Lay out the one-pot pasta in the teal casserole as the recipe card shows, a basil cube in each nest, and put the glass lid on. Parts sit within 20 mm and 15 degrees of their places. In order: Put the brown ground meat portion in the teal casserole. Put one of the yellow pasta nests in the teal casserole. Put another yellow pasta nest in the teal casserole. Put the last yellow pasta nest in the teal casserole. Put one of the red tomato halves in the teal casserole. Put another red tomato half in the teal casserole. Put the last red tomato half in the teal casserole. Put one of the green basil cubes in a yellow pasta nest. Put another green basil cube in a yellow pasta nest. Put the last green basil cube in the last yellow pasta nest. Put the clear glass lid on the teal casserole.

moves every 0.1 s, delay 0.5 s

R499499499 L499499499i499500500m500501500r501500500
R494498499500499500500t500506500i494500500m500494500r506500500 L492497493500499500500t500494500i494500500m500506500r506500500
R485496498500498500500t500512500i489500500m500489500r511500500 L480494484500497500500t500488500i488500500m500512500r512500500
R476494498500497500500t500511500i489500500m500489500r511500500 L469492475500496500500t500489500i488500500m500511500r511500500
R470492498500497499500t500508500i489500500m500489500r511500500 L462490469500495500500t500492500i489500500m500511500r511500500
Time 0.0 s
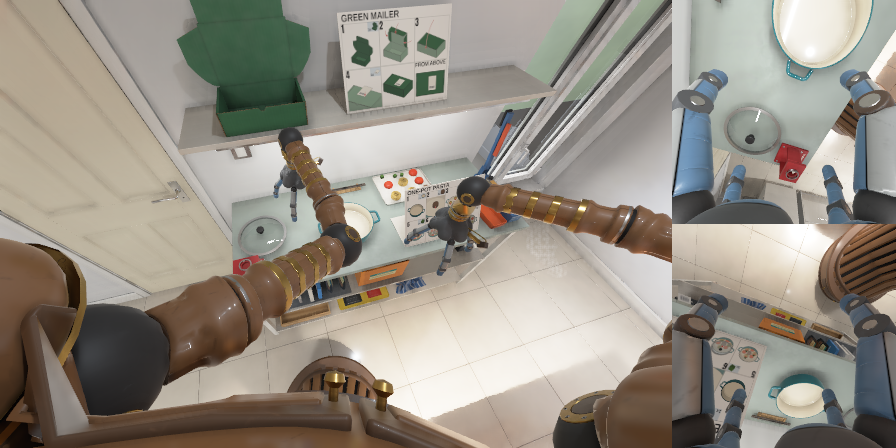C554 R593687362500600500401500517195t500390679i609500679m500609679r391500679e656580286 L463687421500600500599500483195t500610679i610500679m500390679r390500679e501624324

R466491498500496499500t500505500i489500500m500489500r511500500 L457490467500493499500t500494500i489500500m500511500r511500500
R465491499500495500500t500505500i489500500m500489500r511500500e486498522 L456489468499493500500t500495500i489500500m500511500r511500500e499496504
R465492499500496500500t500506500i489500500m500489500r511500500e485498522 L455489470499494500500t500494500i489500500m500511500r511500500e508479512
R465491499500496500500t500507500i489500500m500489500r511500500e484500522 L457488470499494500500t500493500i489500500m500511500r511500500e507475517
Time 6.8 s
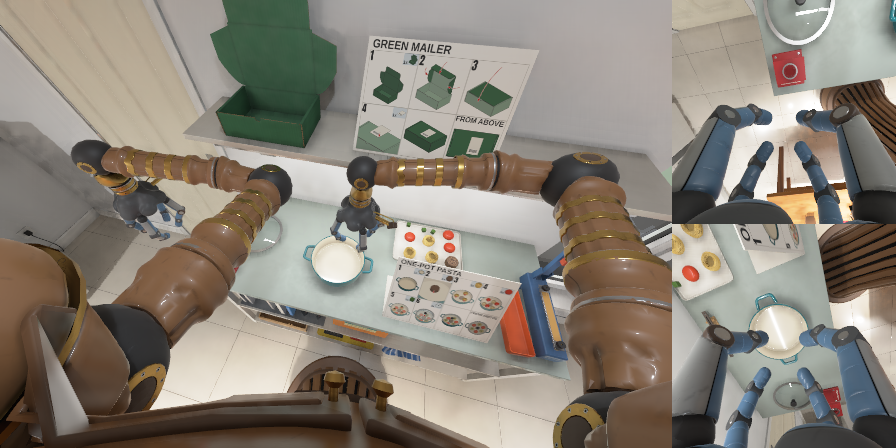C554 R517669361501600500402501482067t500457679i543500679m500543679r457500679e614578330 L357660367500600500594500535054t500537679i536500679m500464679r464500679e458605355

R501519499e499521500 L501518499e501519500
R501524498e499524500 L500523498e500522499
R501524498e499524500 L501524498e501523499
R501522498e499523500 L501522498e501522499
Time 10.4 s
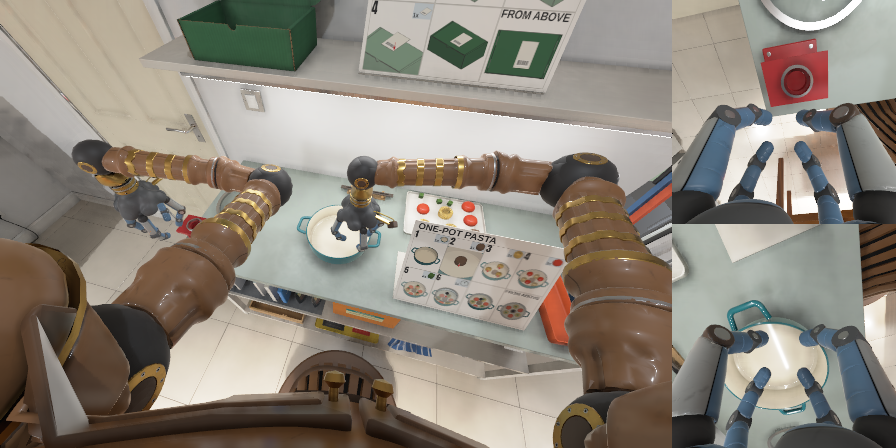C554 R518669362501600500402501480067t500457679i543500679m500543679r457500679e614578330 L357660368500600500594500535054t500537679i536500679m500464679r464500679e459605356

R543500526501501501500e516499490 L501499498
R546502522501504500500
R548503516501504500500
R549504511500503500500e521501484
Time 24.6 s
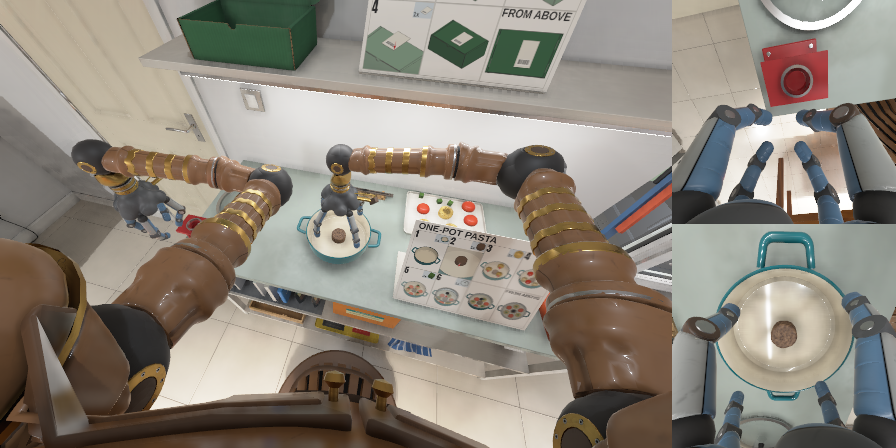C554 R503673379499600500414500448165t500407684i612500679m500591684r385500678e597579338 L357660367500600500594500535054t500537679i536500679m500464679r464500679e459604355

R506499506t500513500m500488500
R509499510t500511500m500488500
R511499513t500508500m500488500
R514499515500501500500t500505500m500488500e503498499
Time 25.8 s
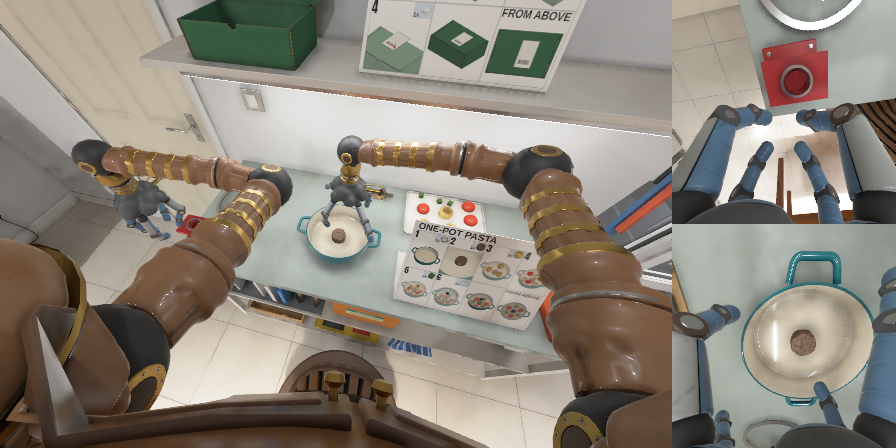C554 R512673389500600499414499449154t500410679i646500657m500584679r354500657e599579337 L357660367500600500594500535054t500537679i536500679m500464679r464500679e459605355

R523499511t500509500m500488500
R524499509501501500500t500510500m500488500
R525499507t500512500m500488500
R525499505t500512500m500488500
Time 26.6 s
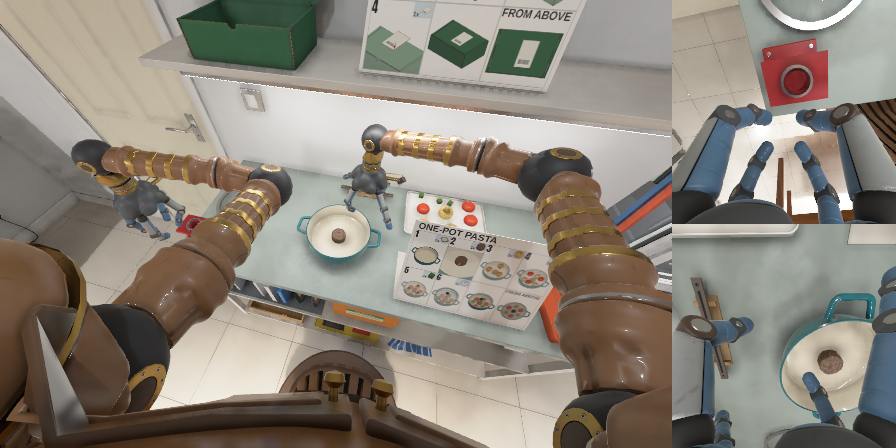C554 R530673402499600500413499451103t500432679i646500657m500554679r354500657e607578334 L357660367500600500594500535054t500537679i536500679m500464679r464500679e459604355

R526500502t500503498i496500504m500491497r504500504
R526501502500501500500t500501500i500499500m500499500r500500501
R526502502t500506499i499500501m500498499r501500501e509501494
R525503502t500507499i496500503m500495498r503500503e507501495
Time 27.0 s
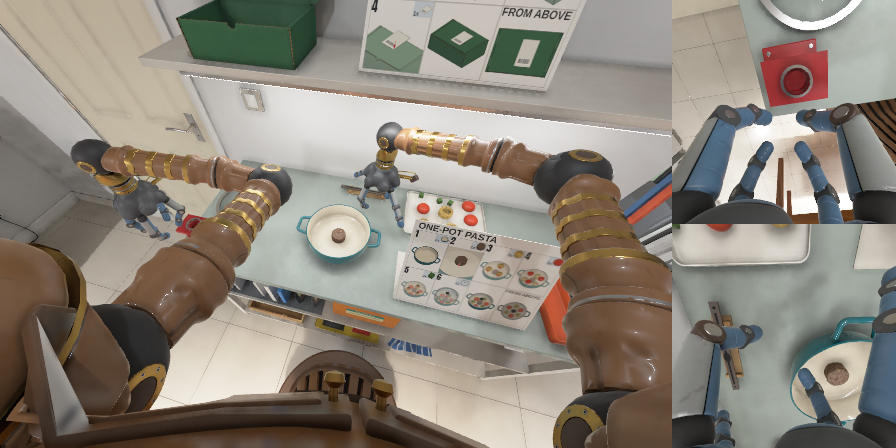C554 R541673404499600500412499452077t500448679i646500657m500545679r354500657e613577331 L357660367500600500594500535054t500537679i536500679m500464679r464500679e459604355

R525503502t500500501i502500498m500504501r498500498e507502495
R525505500500501500500t500498501i504500496m500502501r498500498e508504494
R524505496t500499501i505500496m500506502r497500497
R524505493i505500496
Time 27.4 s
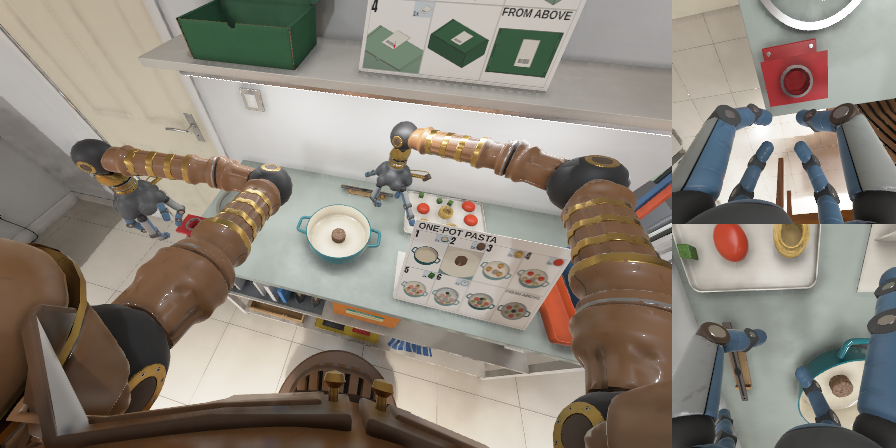C554 R553673406500600500412500453064t500454678i645500659m500538677r355500659e618578327 L357660367500600500594500535054t500537679i536500679m500464679r464500679e459604356

R523505490501501500500i505500496
R523504488
R523504487500501499500e513501489
R521504486e511499491
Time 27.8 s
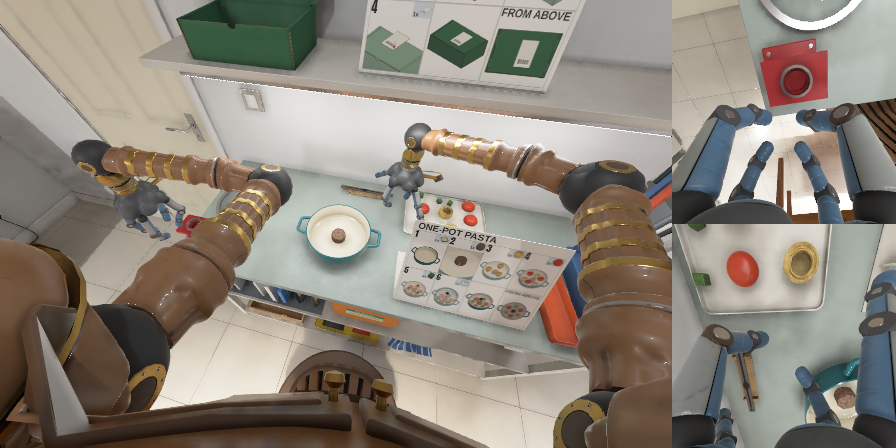C554 R564675407499600500412499453063t500457679i641500662m500540678r355500659e623578324 L357660367500600500594500535054t500537679i536500679m500464679r464500679e459604355

R521504486i502500498e512501489
R520504485e513504487
R519504485e512503488
R517503486500501500500e510502490
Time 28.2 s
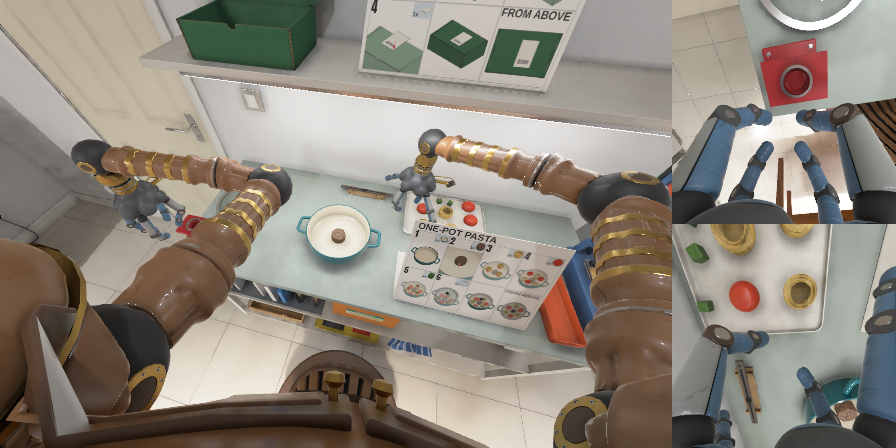C554 R574678403499600501411500454065t500457679i645500659m500542679r354500658e630580318 L357660367500600500594500535054t500537679i536500679m500464679r464500679e459604355

R516502488i503500497e509502490
R512502490e506502493
R509501492
R506500494
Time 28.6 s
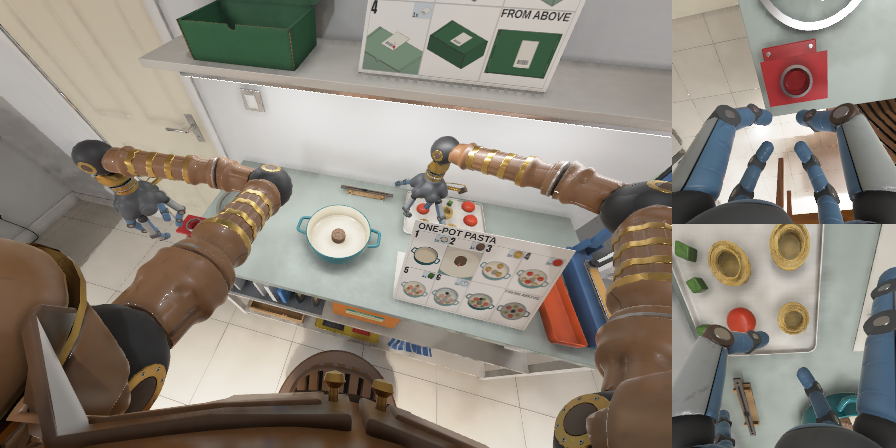C554 R582680398500600500411500455065t500457679i644500659m500543679r354500658e637580312 L357660367500600500594500535054t500537679i536500679m500464679r464500679e459605355

hold
hold
hold
hold
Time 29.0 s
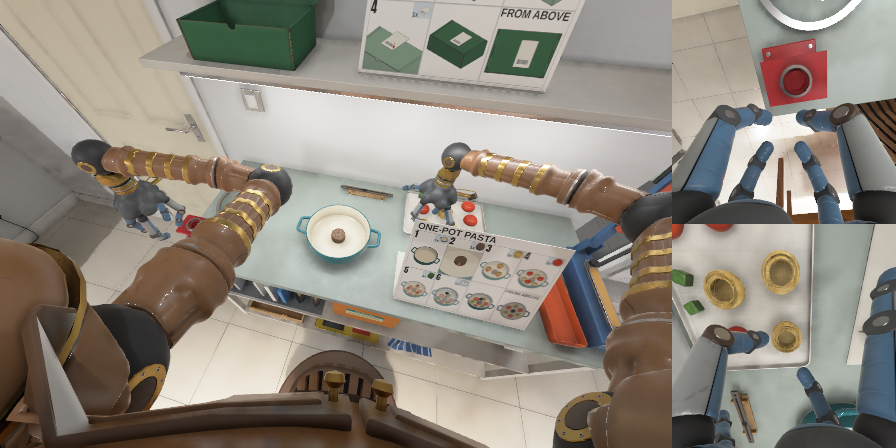C554 R590682392500600501410500456065t500457679i644500660m500543679r354500658e642580306 L357660368500600500594500535054t500537679i536500679m500464679r464500679e458604356

hold
R499499499
hold
hold
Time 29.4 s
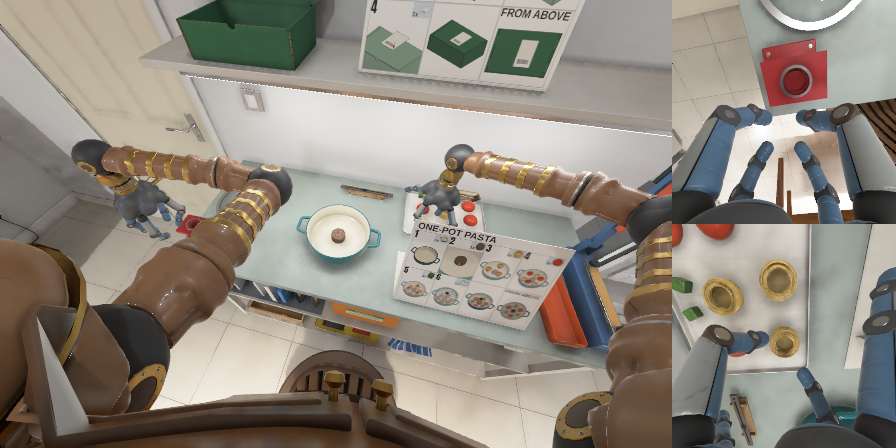C554 R591682391500600500410500456065t500457679i644500660m500543679r354500658e644580305 L357660367500600500594500535054t500537679i536500679m500464679r464500679e458604356

hold
R499511498
R499523498
R499524499
R500519500
R500514499500500500500e494508504
R500509498e495504504
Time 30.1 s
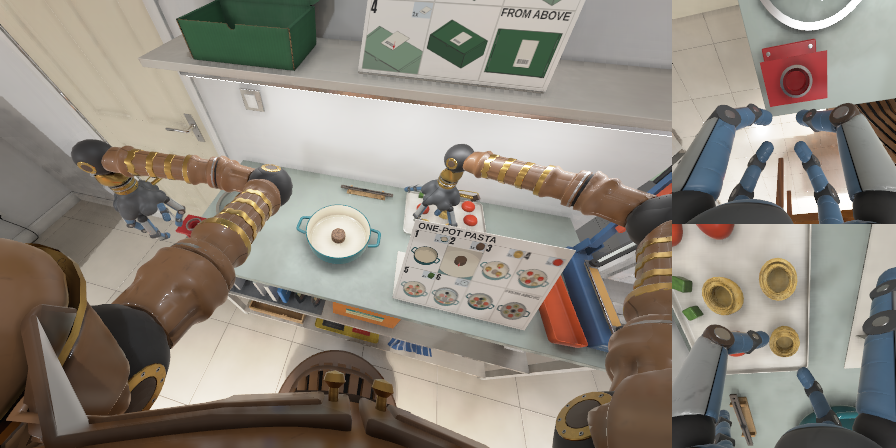C554 R591682391500600500410500456065t500457679i644500660m500543679r354500658e644580305 L357660367500600500594500535054t500537679i536500679m500464679r464500679e458604356

R500504499
hold
hold
hold
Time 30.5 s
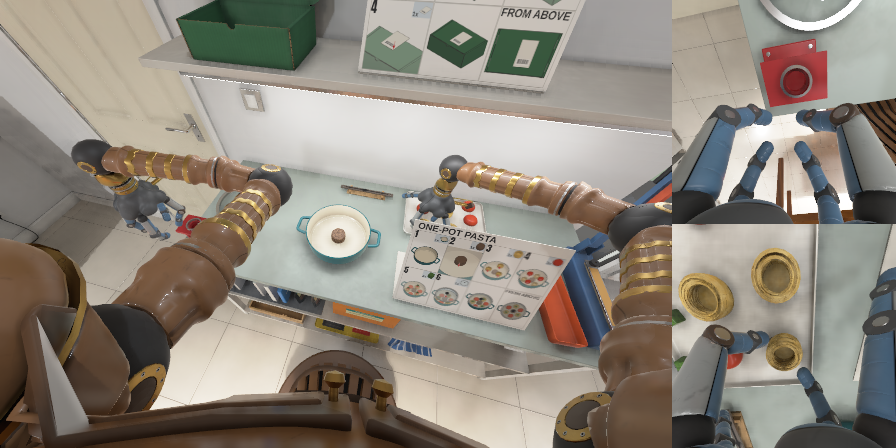C554 R591693391500600500410500456065t500457679i644500660m500543679r354500658e641586306 L357660367500600500594500535054t500537679i536500679m500464679r464500679e458604356

Rt500505500i502500498m500495500
Rt500511500m500489500
Rt500512500m500488500
Rt500505500
Rt500502498i502500498m500495497r502500502
Ri499500500r507500506
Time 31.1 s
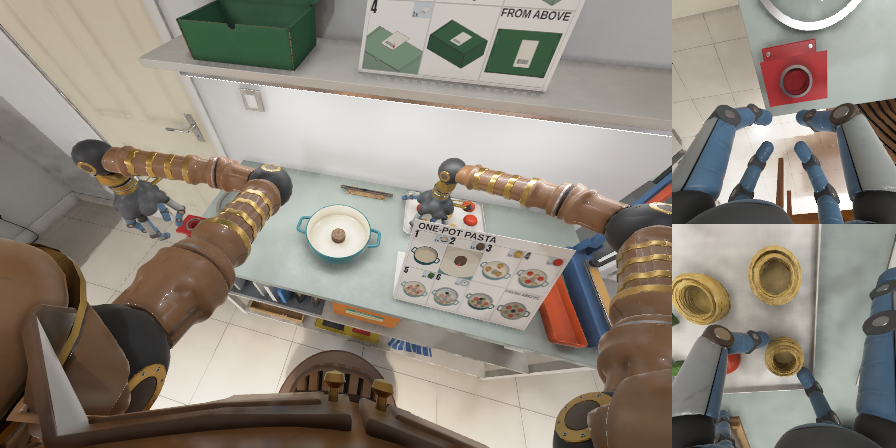C554 R591695391500600500410500456065t500458679i644500660m500542679r354500658e641587306 L357660367500600500594500535054t500537679i536500679m500464679r464500679e458604356

R500497499i498500502r508500506
R500491499i499500501m500497498r507500506
R500483498i500500499r507500505
R500477498
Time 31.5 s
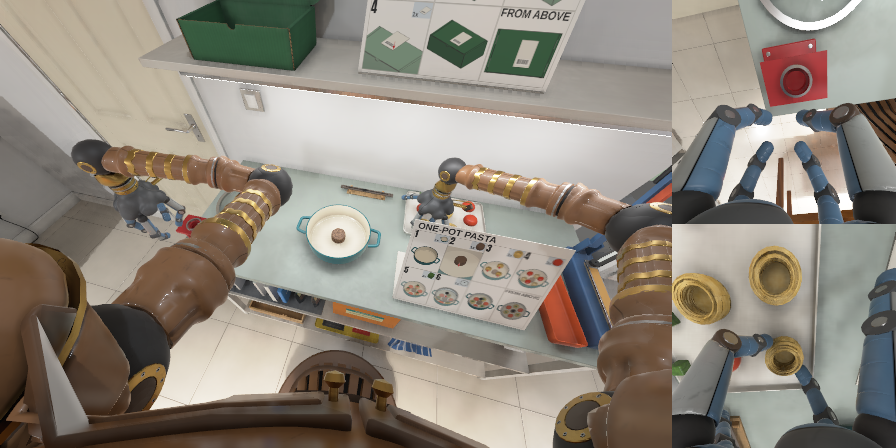C554 R591694391500600500410500456053t500464680i643500661m500537681r354500658e641587306 L357660368500600500594500535054t500537679i536500679m500464679r464500679e458604356

R500474499t500503499i499500501r503500502
R500475499i494500504r502500501e501488502
R500482499e499489504
R500492499i497500502
